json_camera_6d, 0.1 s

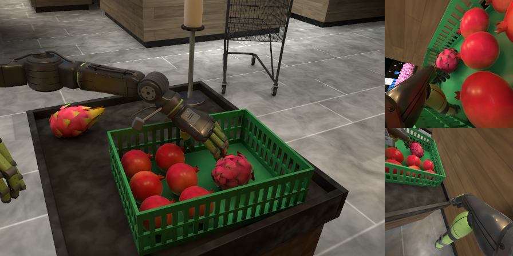R -345 86 559, -4 86 52, 96 19 -23, 96, tips 15 -12 123, 21 106 124, 4 106 125, -13 107 122, -28 104 102. L 34 65 888, 30 68 67, -78 -24 58, 75, tips 15 -2 125, 21 -92 126, 4 -92 125, -13 -92 122, -28 -92 108. Camera 563, 4 -85 -52
{"right": {"position": [-0.345, 0.086, 0.559], "rotation": [0.293, -0.483, 0.825, 0.955, 0.187, -0.230], "gripper": 0.096, "thumb": [0.015, -0.012, 0.123], "index": [0.021, 0.106, 0.124], "middle": [0.004, 0.106, 0.125], "ring": [-0.013, 0.107, 0.122], "little": [-0.028, 0.104, 0.102]}, "left": {"position": [0.034, 0.065, 0.888], "rotation": [-0.554, 0.698, -0.454, -0.777, -0.237, 0.583], "gripper": 0.075, "thumb": [0.015, -0.002, 0.125], "index": [0.021, -0.092, 0.126], "middle": [0.004, -0.092, 0.125], "ring": [-0.013, -0.092, 0.122], "little": [-0.028, -0.092, 0.108]}}

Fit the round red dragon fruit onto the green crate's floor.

{"right": {"position": [-0.345, 0.086, 0.559], "rotation": [0.294, -0.483, 0.825, 0.955, 0.187, -0.230], "gripper": 0.096, "thumb": [0.015, -0.012, 0.123], "index": [0.021, 0.106, 0.124], "middle": [0.004, 0.106, 0.125], "ring": [-0.013, 0.107, 0.122], "little": [-0.028, 0.104, 0.102]}, "left": {"position": [0.042, 0.073, 0.883], "rotation": [-0.554, 0.706, -0.442, -0.762, -0.215, 0.611], "gripper": 0.075, "thumb": [0.015, -0.002, 0.125], "index": [0.021, -0.092, 0.125], "middle": [0.004, -0.092, 0.125], "ring": [-0.013, -0.092, 0.122], "little": [-0.028, -0.093, 0.107]}}
